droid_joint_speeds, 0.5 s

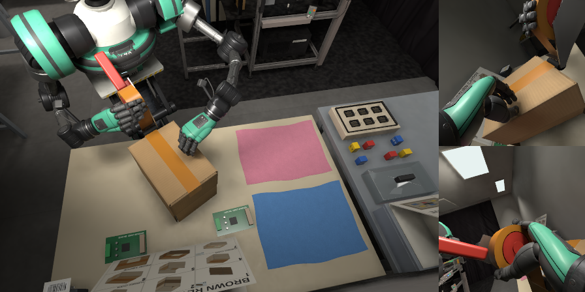R joints -23 13 11 138 114 -67 -18, 270 -74 1093, -21 97 -16, 76 26 60, 96, tips 22 -6 124, 19 113 118, 2 113 123, -14 108 122, -29 107 101. L joints 57 35 -50 96 96 -67 -44, 473 3 1010, 1 -28 -96, -4 96 -28, 10, tips 15 -35 124, 21 -59 125, 4 -59 126, -12 -61 121, -27 -63 109. Torso joints 298. Base. Camera 866 -169 1711, -41 31 -86, 60 80 0

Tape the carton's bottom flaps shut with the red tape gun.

[-0.05, -0.02, -0.02, -0.07, 0.03, -0.04, -0.16, 0.08, -0.013, 0.002, -0.001, 0.003, -0.002, 0.001, 0.000, 0.001, -0.002, 0.000, 0.000, 0.000, 0.000, 0.000, 0.000, 0.00, 0.01, 0.00, 0.01, 0.00, 0.00, 0.00, 0.79, 0.000, 0.000, 0.000, 0.000, 0.000, 0.000, 0.000, 0.000, 0.000, 0.000, 0.000, 0.000, 0.000, 0.000, 0.000, 0.000, 0.000, 0.000, 0.000]
